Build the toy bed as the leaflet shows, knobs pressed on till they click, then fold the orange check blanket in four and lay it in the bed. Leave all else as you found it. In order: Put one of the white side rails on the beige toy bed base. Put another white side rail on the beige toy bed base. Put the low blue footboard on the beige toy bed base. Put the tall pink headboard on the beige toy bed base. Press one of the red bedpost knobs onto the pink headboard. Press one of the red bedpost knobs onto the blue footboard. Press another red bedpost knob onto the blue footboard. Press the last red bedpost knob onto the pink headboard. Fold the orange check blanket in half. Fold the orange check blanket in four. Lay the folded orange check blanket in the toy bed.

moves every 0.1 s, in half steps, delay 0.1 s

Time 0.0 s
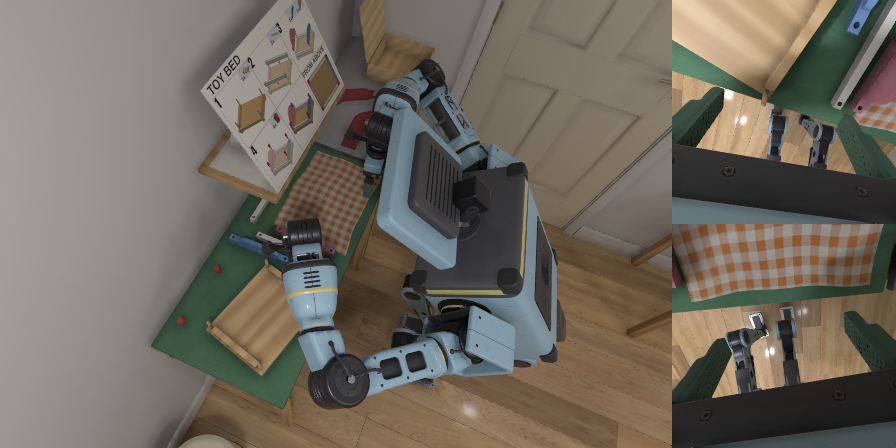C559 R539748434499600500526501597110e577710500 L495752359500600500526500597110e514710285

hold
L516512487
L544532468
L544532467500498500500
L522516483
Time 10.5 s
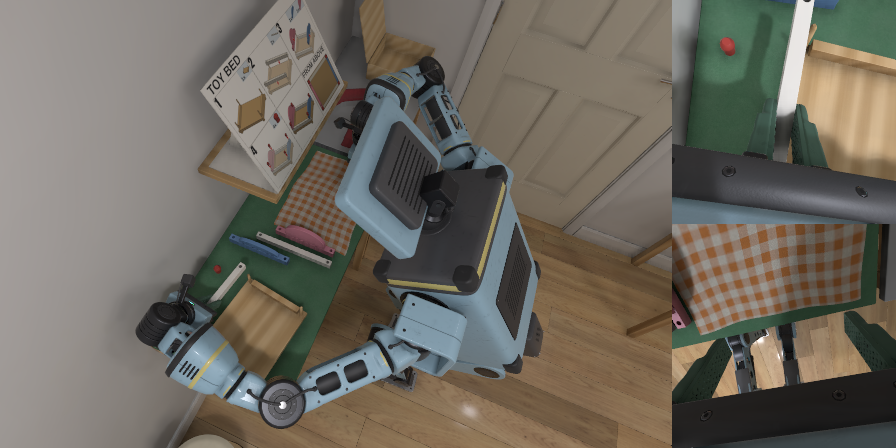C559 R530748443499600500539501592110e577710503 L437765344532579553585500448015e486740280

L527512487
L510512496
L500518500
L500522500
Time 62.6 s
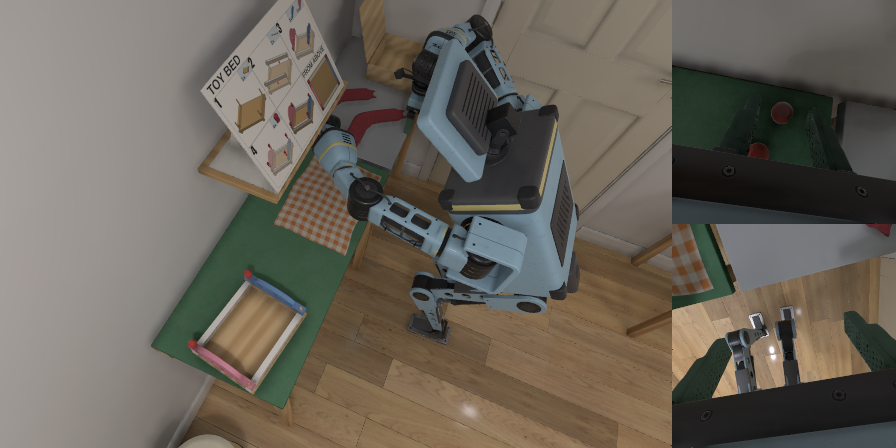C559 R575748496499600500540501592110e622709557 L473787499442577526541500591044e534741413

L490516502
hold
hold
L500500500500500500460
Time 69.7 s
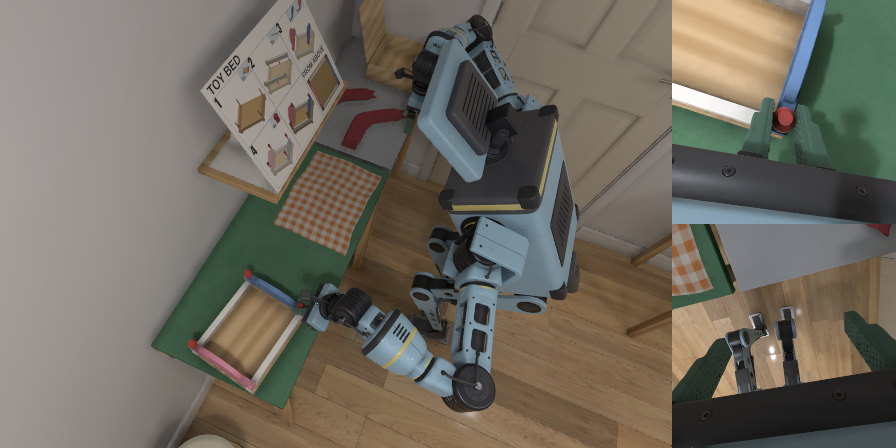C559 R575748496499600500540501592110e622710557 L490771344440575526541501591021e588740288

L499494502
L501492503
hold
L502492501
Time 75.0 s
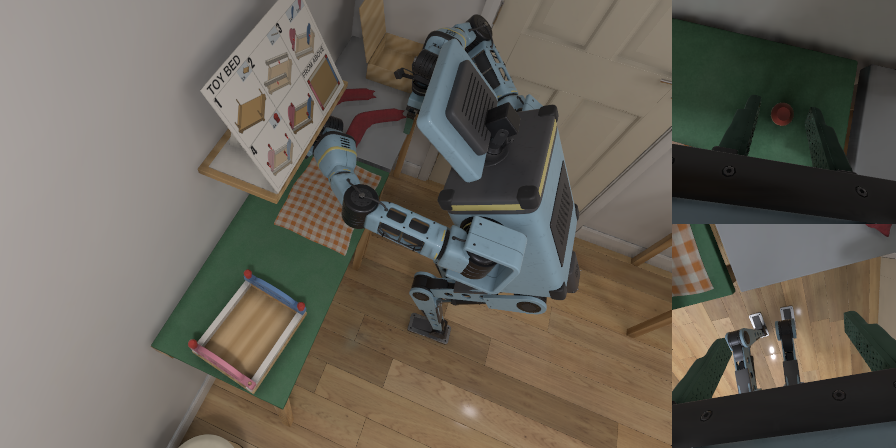C559 R575748496499600500540501592110e622709557 L481789491452585521540500592044e530740405

L497506501
hold
L500502500500500500460
L500500500500500500460
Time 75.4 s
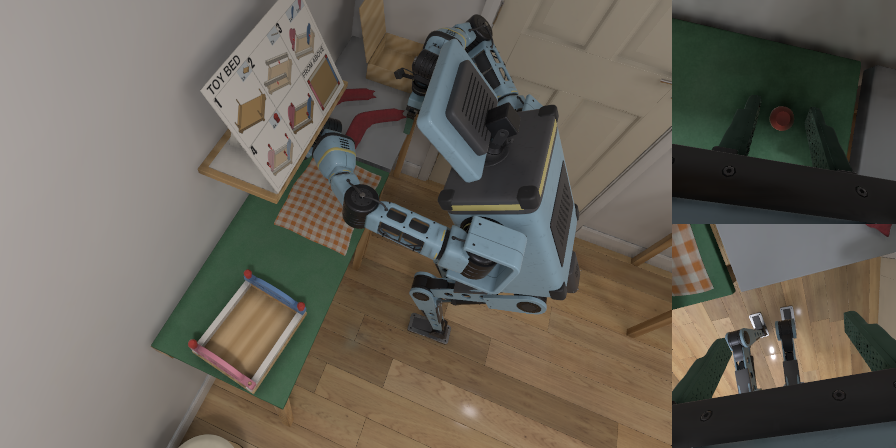C559 R575748496499600500540501592110e622709557 L481790491452585521540500591043e530740405

L500500500500500500465
hold
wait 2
L500492500
L499484491
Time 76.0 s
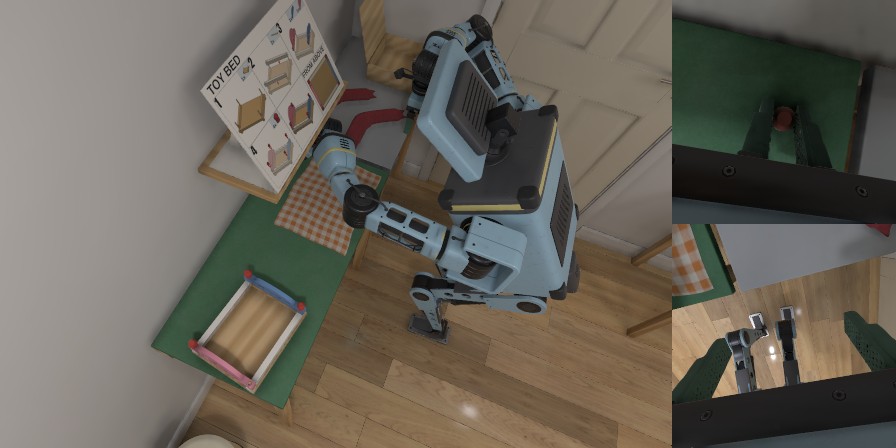C559 R575748496499600500540501592110e622709557 L481790491452585521540500591021e530740405

L497480455
L496480418e466482412
L493480397e467480388
L496480396e475484390
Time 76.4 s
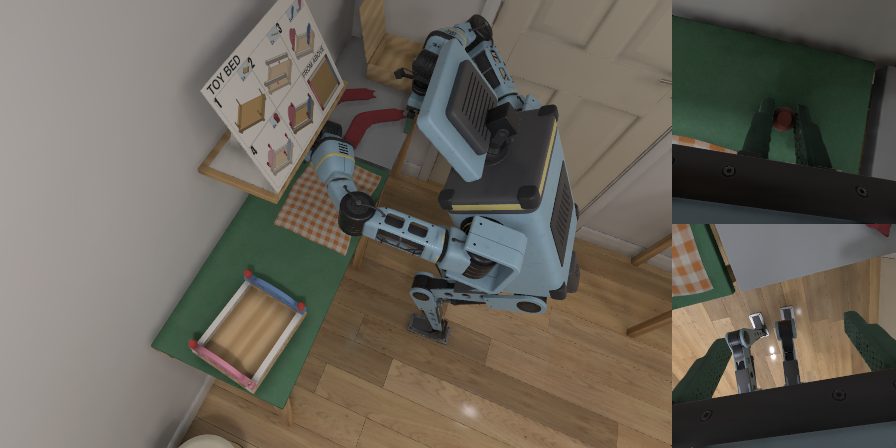C559 R575748497499600500540501592110e622709557 L480786482451585521540500592021e526738395

L496482396e483486395
L496480396
L497482394
L495482394
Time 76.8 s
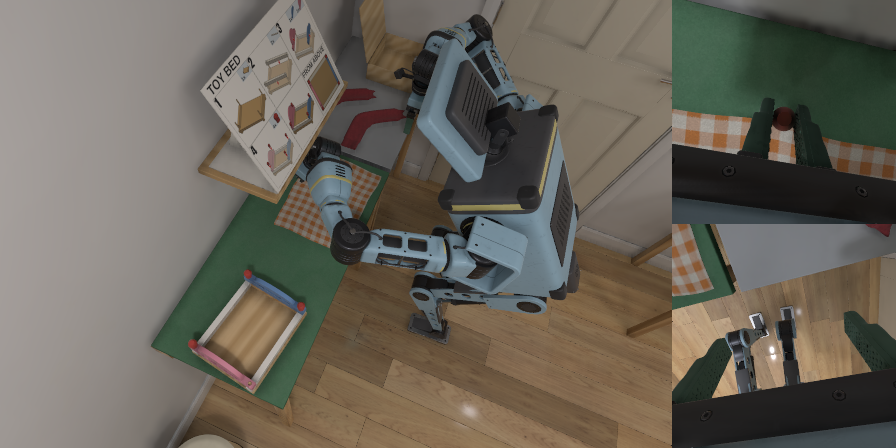C559 R575748496499600500540501592110e622709557 L479782460451585522540500591021e522735372

L494480396
L495480398e518492401
L496482396e524486408
L496482396
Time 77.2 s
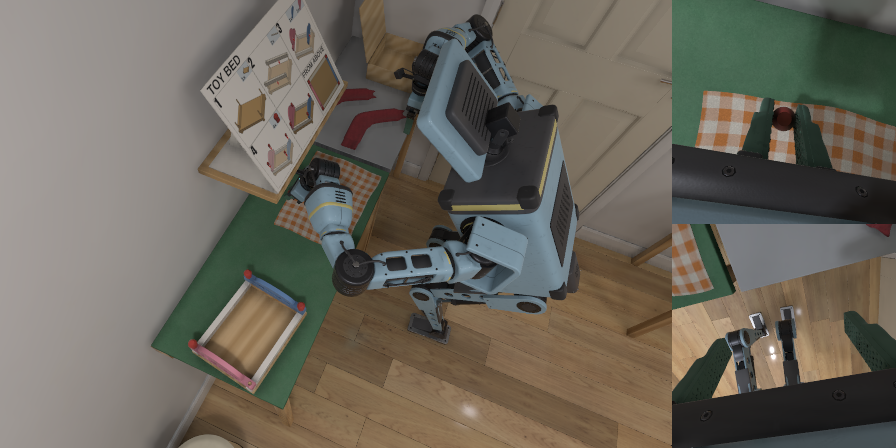C559 R575748496499600500540501592110e622709557 L478777435451585522541500591021e526733345

L495480398
L496484396
L498480397
L498480397
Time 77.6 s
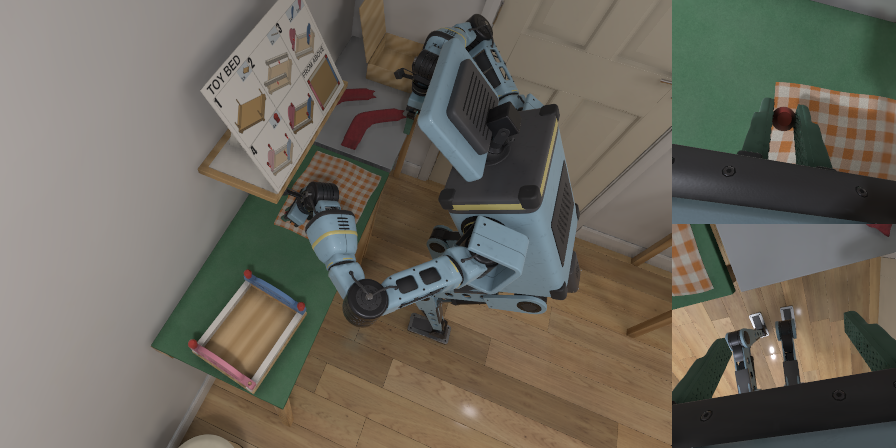C559 R575748496499600500539501592110e622709557 L477773412451585522541500591021e535733326

L500478398
L500478398
L500480398
L500480398
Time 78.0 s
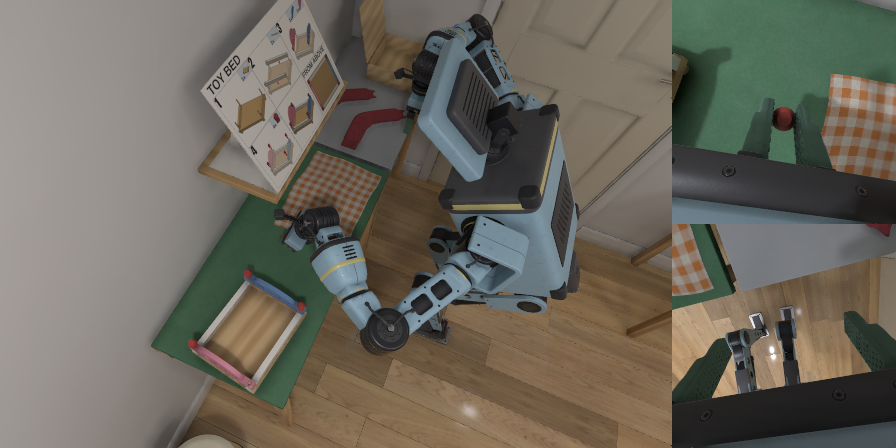C559 R575748496499600500540501592110e622709557 L477768390451585522541500591021e546734311

L500480396
L500478396
L500478398
L500480398
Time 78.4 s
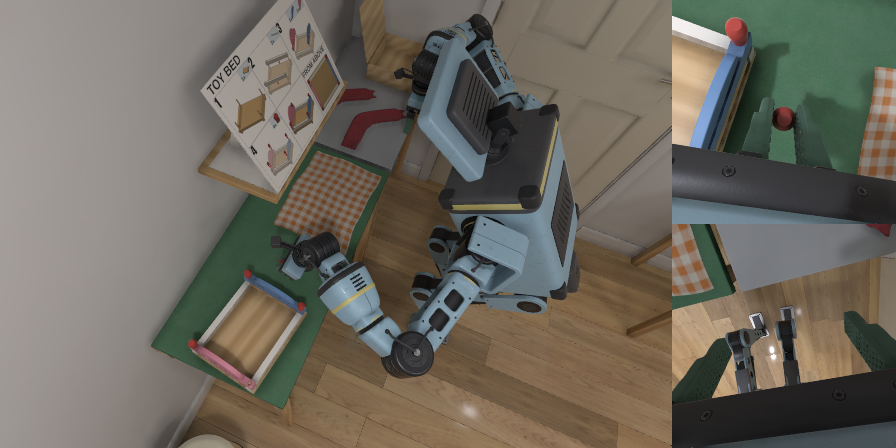C559 R575748496499600500540501592110e622709557 L477764370452585522541500591021e556734303

L498482397
L496484396
L491488397
L484492398e526508485
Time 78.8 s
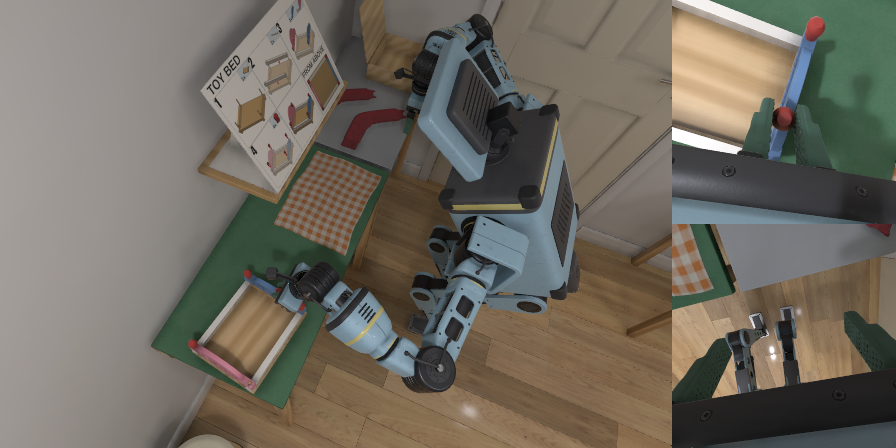C559 R575748496499600500540501592110e622709557 L476760348452585522541500591021e566735296

L478498397e515508491
L473504400e506504496
L470508401e498500499
L468510402
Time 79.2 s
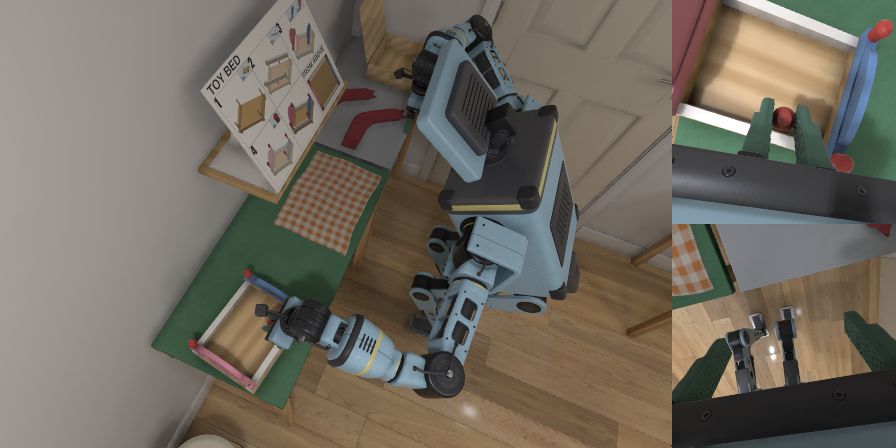C559 R575748496499600500540501592110e622709557 L471760323452585522541500591021e570736294

L465512403
L466514405
L470522416
L476524433
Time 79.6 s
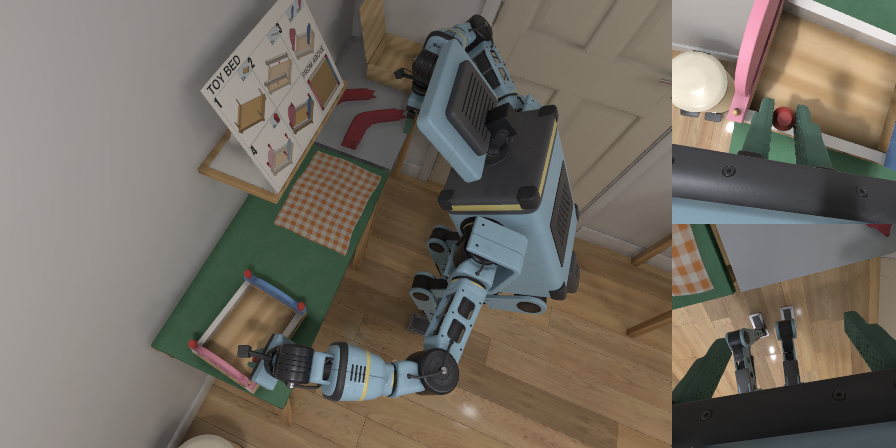C559 R575748496499600500540501592110e622709557 L464763302452585522541499591021e565736297

L486518461
hold
hold
hold
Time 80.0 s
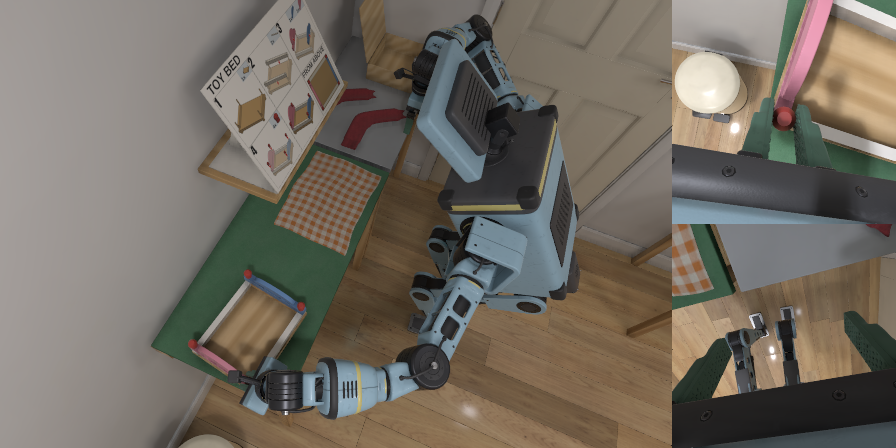C559 R575748496499600500540501592110e622709557 L461766295451585521540500591021e563736298

hold
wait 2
L498498499
hold
hold
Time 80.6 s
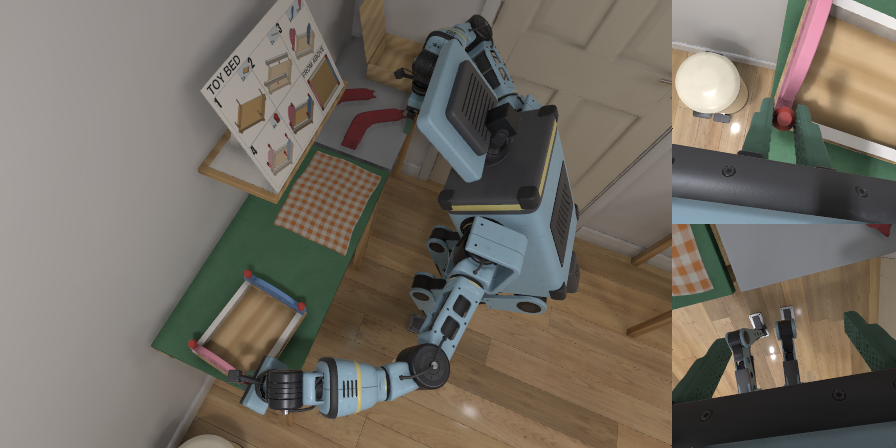C559 R575748496499600500540501592110e622709557 L461765295451585521540500592021e562736298

hold
L499502502
L498504504
L499508502
L500512500
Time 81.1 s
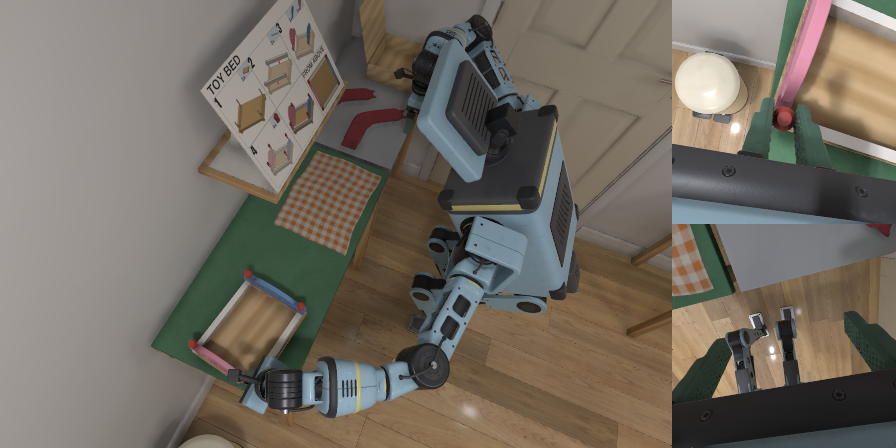C559 R575748496499600500540501592110e622709556 L461766296451585521540500591021e562736298

L498510499
L497506501
L497504501
L497504501
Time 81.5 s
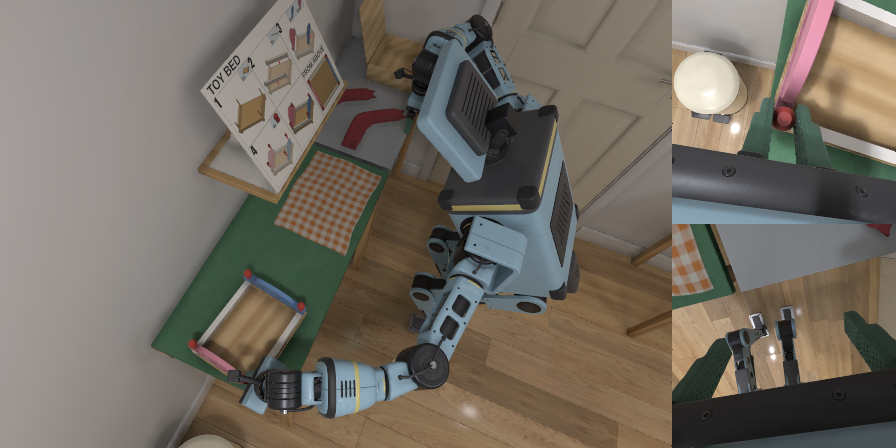C559 R575748496499600500540501592110e622709556 L461768296451585521540500591021e562736298

L500508500
L500514500
hold
hold
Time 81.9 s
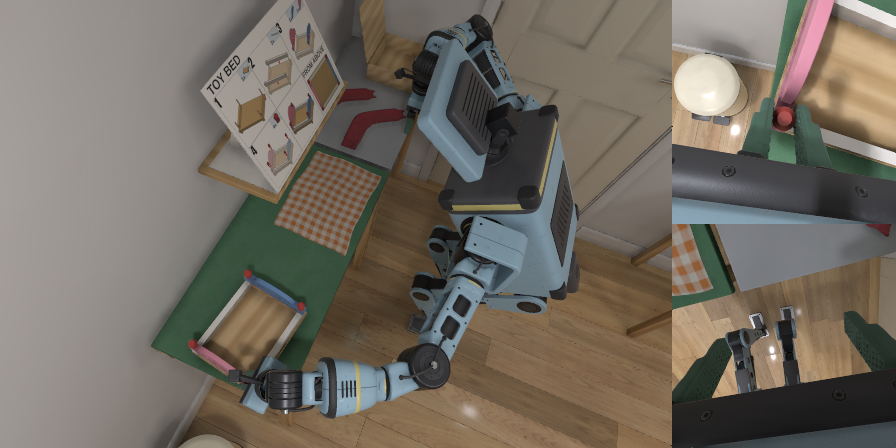C559 R575748497499600500540501592110e622709557 L460768296450584521540500591021e563736298

L501514498
hold
L501510498
L501498498
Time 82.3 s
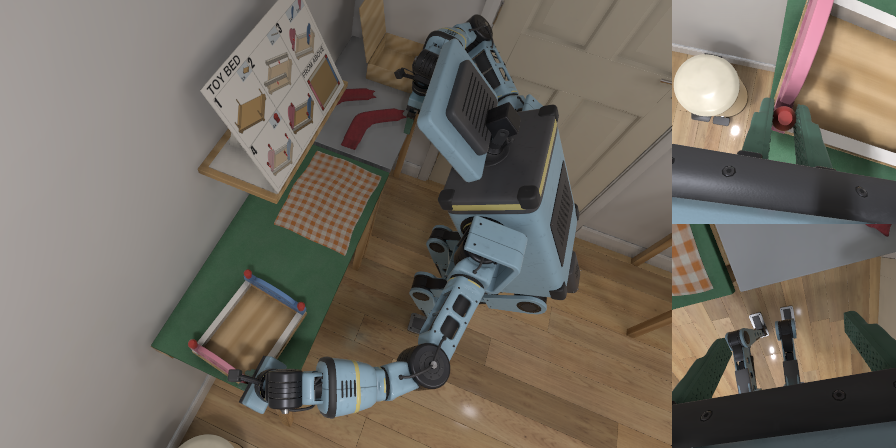C559 R575748497499600500540501592110e622709557 L460768296450584522540500591021e563736298

L501484498
L501480498
L502490501
hold
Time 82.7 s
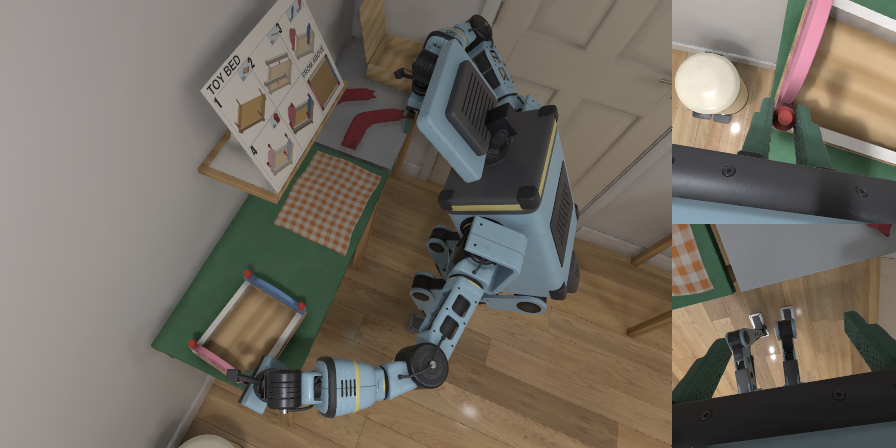C559 R575748496499600500540501592110e622709556 L461766296452585521540500591021e562736299

hold
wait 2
L502502501
L503504499
L503508499
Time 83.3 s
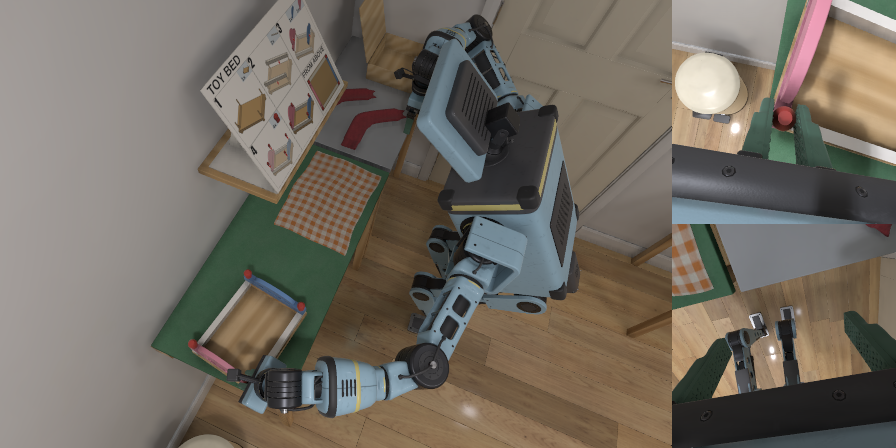C559 R575748496499600500540501592110e622709557 L461766296451585521540500592021e562736298

L500512500
L499510502
L497506501
L497504501
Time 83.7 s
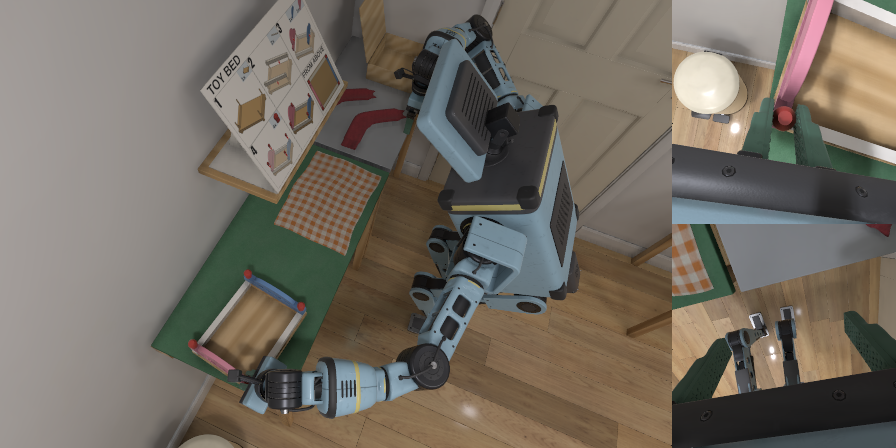C559 R575748496499600500540501592110e622709556 L461768296451585521540500591021e562736298

L497504501
L500508500
L501512498
hold
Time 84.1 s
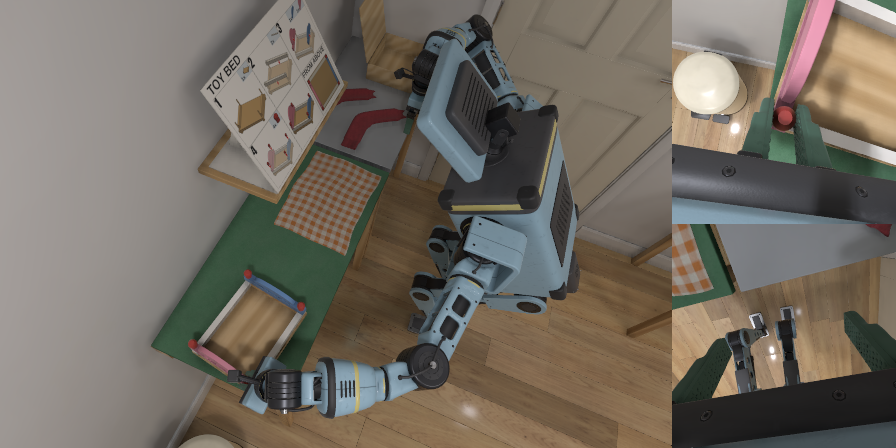C559 R575748496499600500539501592110e622709556 L461769296451585521540500591021e563737298

L500504500
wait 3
L500508500
L500514500
L500518500
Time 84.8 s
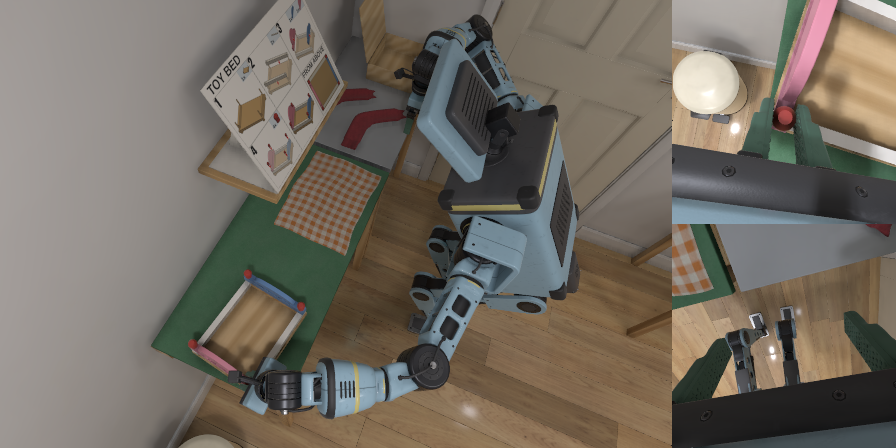C559 R575748496499600500540501592110e622709556 L461770296451585521540500592021e563737298

L500524500
L500524500
hold
hold
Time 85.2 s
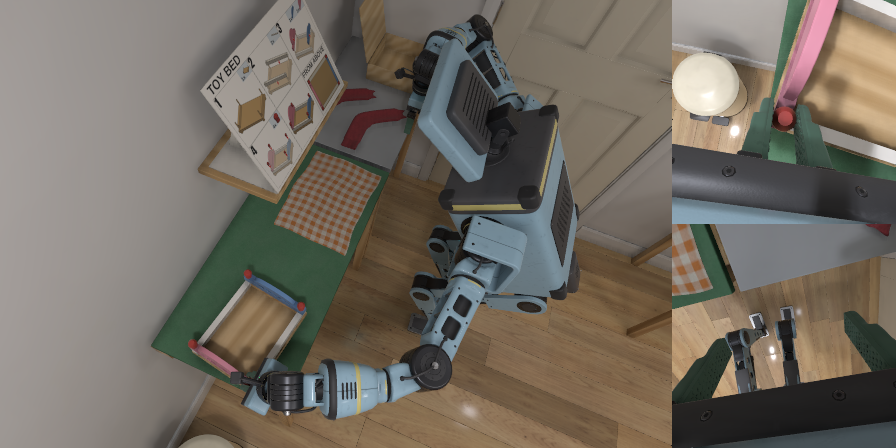C559 R576748497499600500539501592110e622709556 L461771296450584522540500592021e564737297

L497506501
L497494501
L497492501
hold
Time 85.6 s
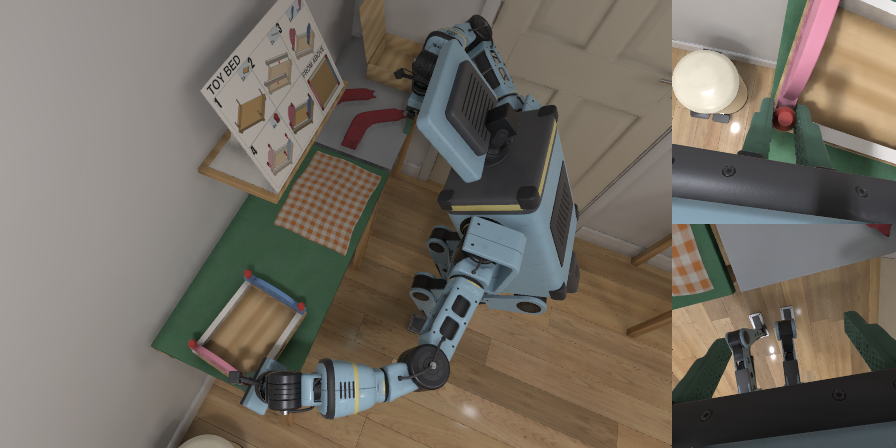C559 R575748496500600500540500592110e622710557 L461771296452585521540500591021e563737298

L501492503502500501500
hold
hold
hold
R483512495500484500460 L502500501
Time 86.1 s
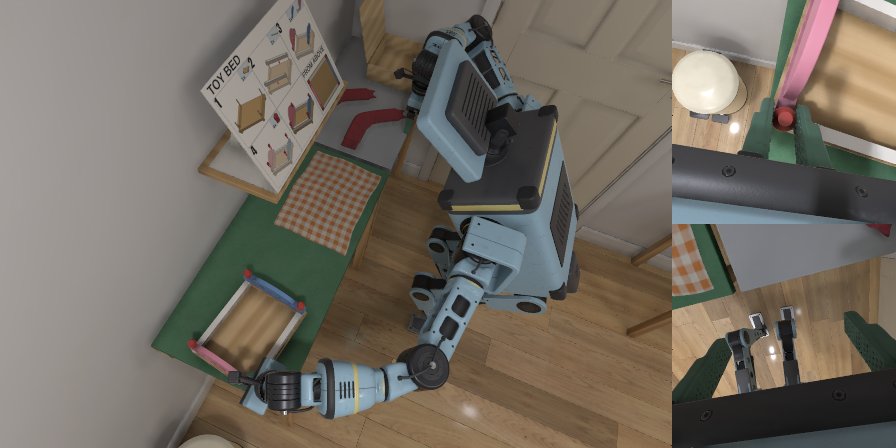C559 R575748496499600500540501592110e622709556 L461771296452585522540500591021e563737298

R464524487500468500460 L502504501500500500520
R457528484500462500460 L500504500
R457528484500462500460 L500498500
R457528484500462500469 L501478498
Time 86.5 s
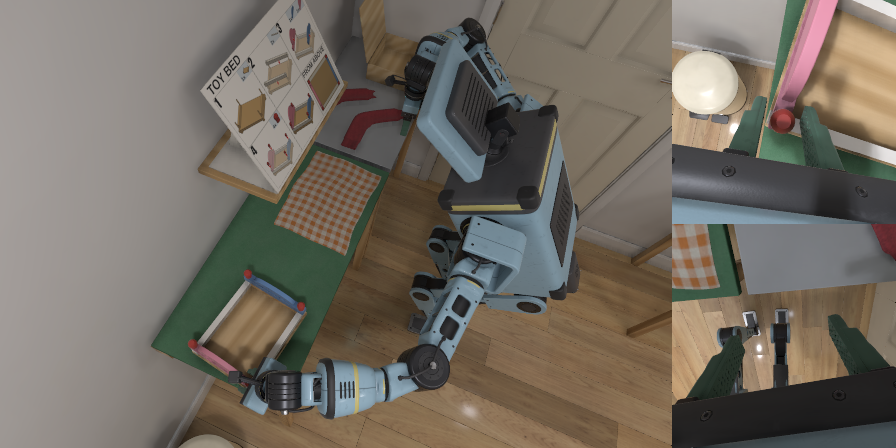C559 R569752494500600500522500598075e616712554 L461771296451585522540500591041e563737298

R457528484500462500500 L499454502500502500500
R456528486500462500500 L488428512499512497500
R456526486500462500500e467510480 L480414526497522492504
R456526486500462500500 L488426549493528491500
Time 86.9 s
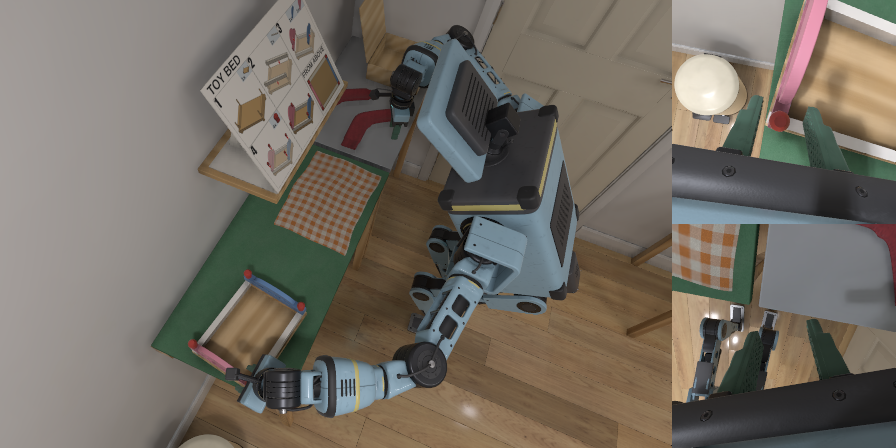C559 R560758491500600500493500600044e607717550 L460762297453585523544500590041e559735300

R459528485499462502500 L502448568491534490500
R459528483499462502500 L518478581489536491500
R457526484500462500500 L528500592490536492500
R457526484500462500500e481510483 L538518596490534492500e515508485
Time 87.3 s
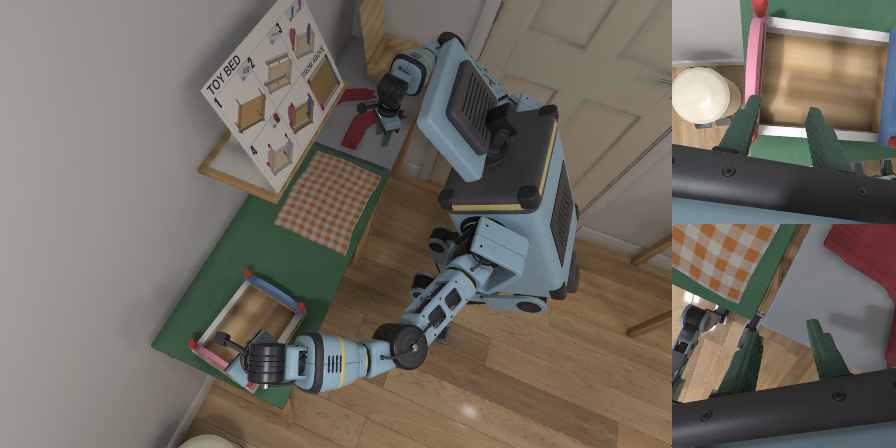C559 R549764487500600500461500592044e599721544 L461750313466590528566502575045e550731308

R457528484499462502500e471514477 L541524600490534492500
R459526485500462500500 L544526601490534492500e505510493
R459528485500462500500 L542528600491534490500e498506499
R456524486502462505500 L542526602493534491500e491500505
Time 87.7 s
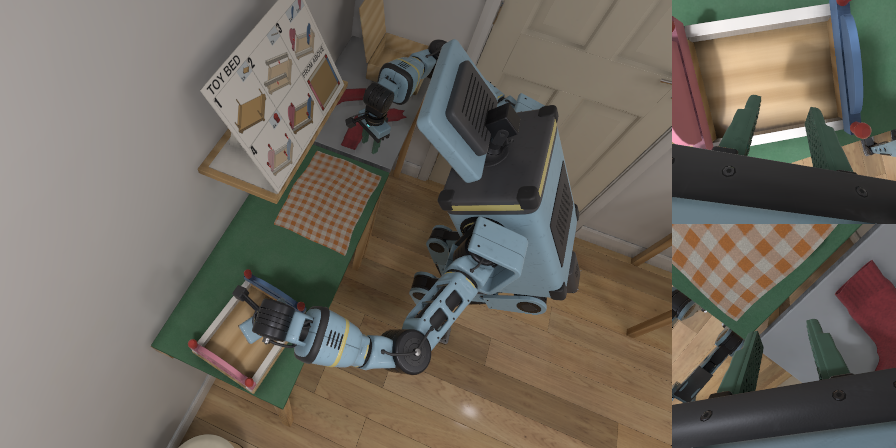C559 R541770484501600500440501580044e594723540 L469754331477593527581503558045e552733306

R456528486505464509500 L542528602490536492500e486502512
R456528486507464509500 L538528601490536493500
R456528486507464509500 L536530600491534496500
R456526486507464509500 L532530600489534500500
